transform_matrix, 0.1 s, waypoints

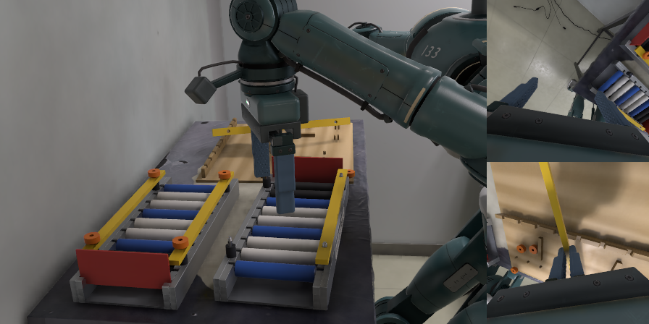R 479 -536 88, -8 29 -95, 39 -87 -30, 8. L 355 459 310, -1 0 -100, 35 -93 0, 110. Base. Camera 261 1128 590, 18 -92 -35, -98 -17 -6
right matrix: 0.918 0.388 -0.076 0.479 0.393 -0.873 0.290 -0.536 0.046 -0.296 -0.954 0.088; gripper: 0.008
left matrix: 0.935 0.355 -0.006 0.355 0.355 -0.935 0.001 0.459 -0.005 -0.003 -1.000 0.310; gripper: 0.110
base: 0.000 0.000 0.000

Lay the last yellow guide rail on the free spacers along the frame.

right matrix: 0.994 0.104 -0.022 0.490 0.105 -0.931 0.350 -0.541 0.016 -0.351 -0.936 0.089; gripper: 0.000
left matrix: 0.935 0.355 -0.006 0.355 0.355 -0.935 0.001 0.458 -0.005 -0.002 -1.000 0.309
